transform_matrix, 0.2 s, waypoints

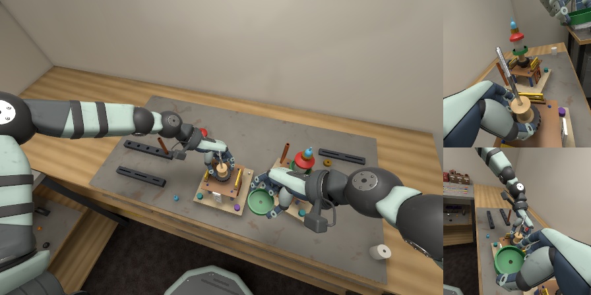R 378 -91 242, -39 38 -84, 71 71 0, 34, tips 12 8 104, 12 72 106, 5 38 54, -8 35 48. L 472 37 135, -40 -34 -85, -64 77 0, 26, tips 12 -13 105, 12 -66 106, 5 -37 62, -8 -34 55. Base. Camera 219 -87 675, 50 23 -83, 32 -94 -7
right matrix: -0.592 0.706 -0.388 0.378 0.594 0.708 0.382 -0.091 0.545 -0.005 -0.839 0.242; gripper: 0.034; thumb: 0.012 0.008 0.104; index: 0.012 0.072 0.106; middle: 0.005 0.038 0.054; ring: -0.008 0.035 0.048
left matrix: -0.658 -0.640 -0.397 0.472 -0.545 0.769 -0.336 0.037 0.520 -0.004 -0.854 0.135; gripper: 0.026; thumb: 0.012 -0.013 0.105; index: 0.012 -0.066 0.106; middle: 0.005 -0.037 0.062; ring: -0.008 -0.034 0.055
base: 0.000 0.000 0.000

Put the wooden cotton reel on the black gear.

right matrix: -0.592 0.706 -0.388 0.378 0.595 0.708 0.382 -0.091 0.544 -0.005 -0.839 0.242; gripper: 0.018; thumb: 0.012 0.015 0.104; index: 0.013 0.064 0.106
left matrix: -0.658 -0.640 -0.397 0.475 -0.545 0.769 -0.336 0.038 0.520 -0.004 -0.854 0.141; middle: 0.005 -0.037 0.061
